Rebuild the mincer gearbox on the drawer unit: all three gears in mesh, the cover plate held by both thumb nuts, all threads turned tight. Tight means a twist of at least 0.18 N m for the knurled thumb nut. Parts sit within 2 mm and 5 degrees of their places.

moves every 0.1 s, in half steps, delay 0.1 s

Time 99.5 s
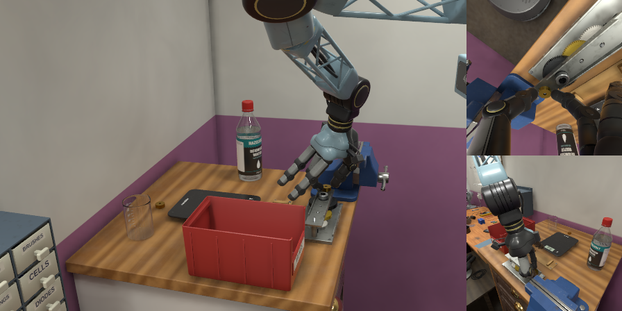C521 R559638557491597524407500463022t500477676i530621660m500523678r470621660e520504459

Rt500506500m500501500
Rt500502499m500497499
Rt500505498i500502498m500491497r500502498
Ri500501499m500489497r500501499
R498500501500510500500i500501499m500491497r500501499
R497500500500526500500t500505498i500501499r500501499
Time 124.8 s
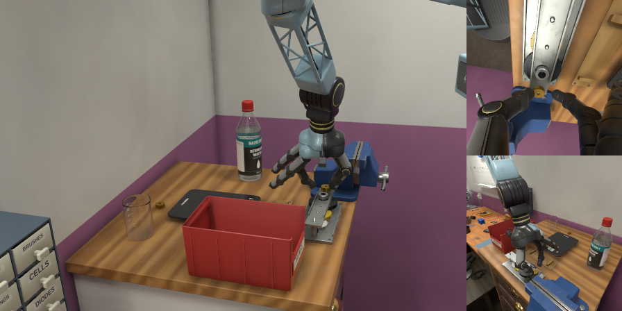C521 R554638556506596526402500519033t500469676i530623658m500525678r470624657e523486466

R484494487t500505499
Rt500502500
hold
Rt500499500
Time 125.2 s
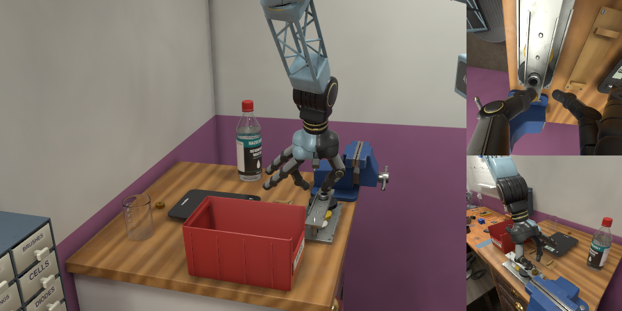C521 R550637553505596526402500519029t500473676i530623658m500526678r470624657e524482465

R515500496
R549500490e495530478
R567502493e491544477
R549508511e487542498
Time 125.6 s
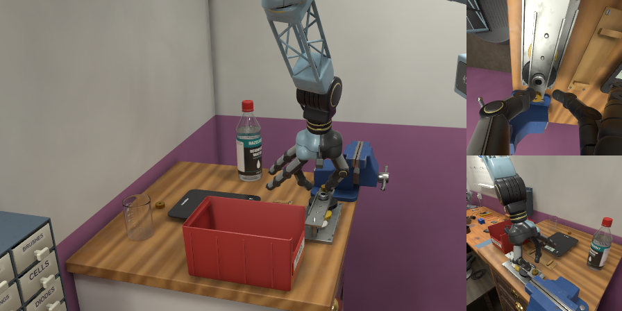C521 R554637552505596526402500519030t500472676i530623658m500526678r470624657e524484463

R520510527e490528522
R513508534e492522531
R520502530e494518526
R529504531m500498501e492522528
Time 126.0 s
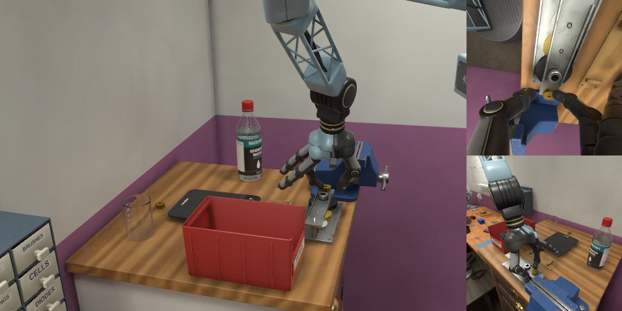C521 R560638555504597526402499519032t500472676i530623658m500527677r470624657e522490464

R513506531e495514531
R471510530m500492500e500494534
R443508519m500492500e505476525
R455500494m500497500e507474499
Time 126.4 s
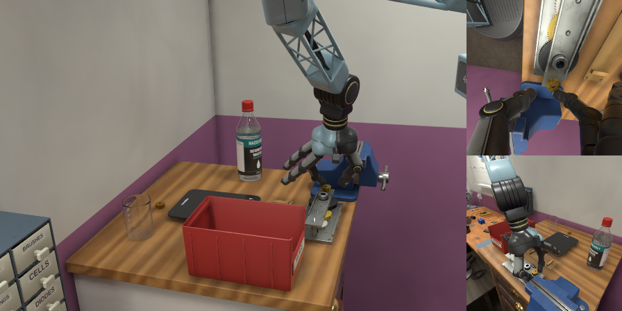C521 R561638561504597526402499519031t500472676i530623658m500526678r470624657e521491469

R480498470m500501500e506482476
R488500461e507488471
R478500461e509484474
R470496468t500503500e510476478
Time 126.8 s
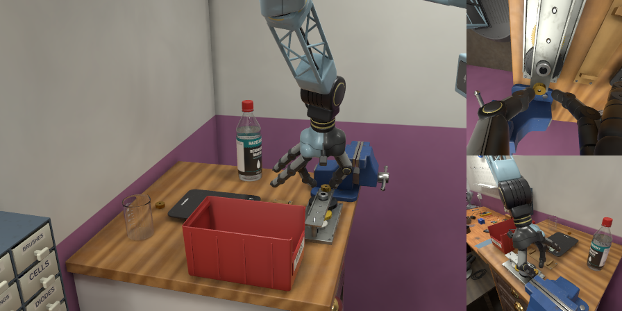C521 R555638558505596526402500519032t500470676i530623658m500525678r470624657e522487467

R482492473498494501500t500505499e508488472
R520496478498480501500t500505499e498528452
R546500487500466500500t500502500e491568440
R539506503500460500500e487586454
